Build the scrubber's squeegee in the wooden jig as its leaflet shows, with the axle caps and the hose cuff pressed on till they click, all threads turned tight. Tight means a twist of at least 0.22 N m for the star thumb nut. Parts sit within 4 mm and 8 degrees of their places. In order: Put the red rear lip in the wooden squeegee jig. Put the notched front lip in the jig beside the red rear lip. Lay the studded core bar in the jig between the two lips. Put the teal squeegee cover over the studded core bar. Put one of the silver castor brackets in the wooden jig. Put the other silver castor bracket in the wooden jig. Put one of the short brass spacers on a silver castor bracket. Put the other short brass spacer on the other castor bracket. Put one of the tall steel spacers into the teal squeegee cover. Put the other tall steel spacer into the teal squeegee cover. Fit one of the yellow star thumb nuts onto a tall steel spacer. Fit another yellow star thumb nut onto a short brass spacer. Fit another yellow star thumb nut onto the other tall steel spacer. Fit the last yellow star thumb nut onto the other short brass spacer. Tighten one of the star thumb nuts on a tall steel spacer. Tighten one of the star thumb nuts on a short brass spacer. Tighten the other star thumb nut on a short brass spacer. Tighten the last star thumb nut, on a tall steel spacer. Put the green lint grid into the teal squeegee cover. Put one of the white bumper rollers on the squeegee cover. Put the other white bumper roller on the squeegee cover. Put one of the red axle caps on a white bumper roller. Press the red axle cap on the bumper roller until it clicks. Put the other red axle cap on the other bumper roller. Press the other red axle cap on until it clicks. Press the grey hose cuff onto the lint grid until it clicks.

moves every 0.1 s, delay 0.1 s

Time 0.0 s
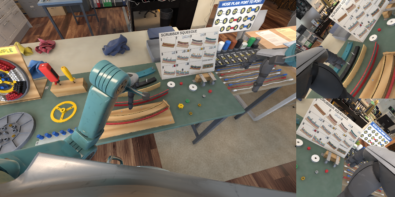C555 R593579330500600500514500599096t515488623i521606624m504606625e618574254 L485600325500600500486500401096t515512623i521394624m504394625e443605271

hold
B502500505
B508501518
B517501535
B524502550
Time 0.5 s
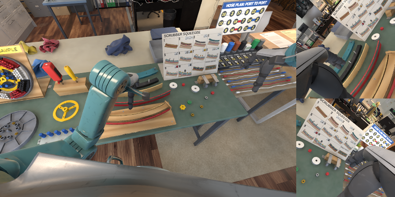C555 R593579330500600500514500599096t515488623i521606624m504606625e618574255 L485600325500600501486501401096t515512623i521394624m504394625e443605272

B529503560
B531504565
B530504565
B528503559
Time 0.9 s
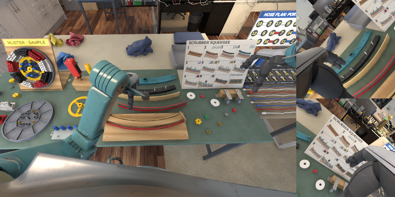C555 R593579330500600500514500599096t515488623i521606624m504606625e618574254 L485600325500600500486500401096t515512623i521394624m504394625e443605271

B523502549
B516501535
B508501518
hold
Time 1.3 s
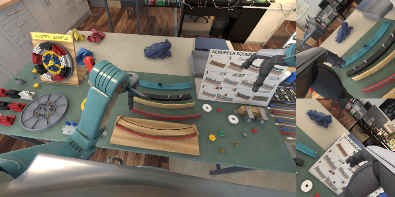C555 R593580330500600500514500599096t515488623i521606624m504606625e618573254 L485600325500600500486500401096t515512623i521394624m504394625e443605271

hold
hold
hold
hold
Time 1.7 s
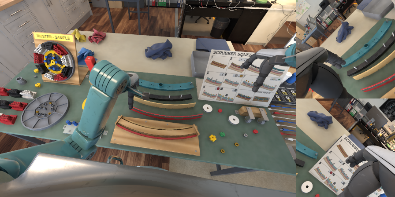C555 R593579330500600500514500599096t515488623i521606624m504606625e618574254 L485600325500600500486500401096t515512623i521394624m504394625e443605271

hold
hold
R492513499501499500500t500503501i500497501m500497500 L502508502501501500500t500497501i500503501m500503500e490501499
R483527498502497500500t500508501i500492501m500491500 L503516504501502500500t500492501i500508501m500509500e480501498
R475538498502496500500t500512501i500489501m500488500 L503524505502504500500t500488501i500511501m500512500e472500498
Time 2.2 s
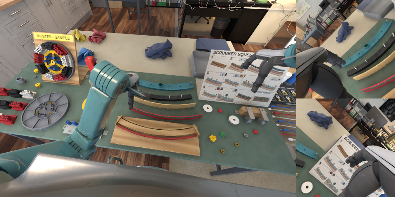C555 R591583330500600501512499599096t515489624i521604625m504604625e617577252 L486603326500600501485501401096t515510624i521396625m504396625e439605271

R472543497503495500500t500511500i500488500m500488500 L505529506503505499500t500488500i500512500m500512500e473501494
R471547497503495500500t500511500i500489500m500488500 L506533506503505499500t500489500i500511500m500512500e482504485
R471547497503495500500t500512500i500489500m500488500 L506533506503505499500t500488500i500511500m500512500e491506481
R471547496503495500500t500514500i500489500m500488500 L506533507503505499500t500487500i500511500m500512500
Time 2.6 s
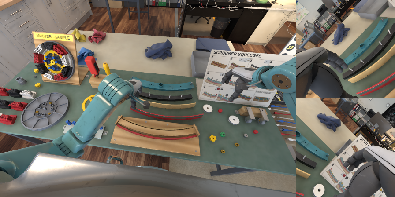C555 R579602329500600505505495600069t515504624i521588626m504588625e613586245 L488615328501600504479504402068t515495624i521412626m504412625e431607266

R470547496503494500500t500512500i500489500m500488500 L505534508503505499500t500488500i500511500m500512500
R471546497503494500500t500510500i500488500m500488500 L505534508503505499500t500490500i500512500m500512500
R471546497503494500500t500509500i500488500m500488500 L505533507503505499500t500491500i500512500m500512500
R472547497504494500500t500509500i500494500m500495500 L506531506503504498500t500491500i500506500m500505500
